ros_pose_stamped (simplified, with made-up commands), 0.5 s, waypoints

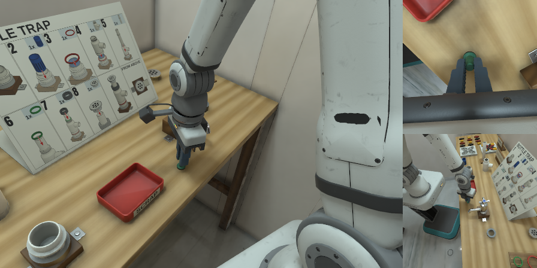R 433 10 853, 0 0 -100, 99 -15 0, 12. Camera 51 268 1332, 59 -47 -65, -53 -84 12
pose: {position: {x: 0.4328, y: 0.0103, z: 0.8532}, orientation: {x: 0.759, y: 0.651, z: 0.002, w: 0.000}}
gripper: {position: 0.0116}

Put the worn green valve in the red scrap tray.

pose: {position: {x: 0.4328, y: 0.0110, z: 0.8719}, orientation: {x: 0.759, y: 0.651, z: 0.003, w: 0.000}}
gripper: {position: 0.0003}
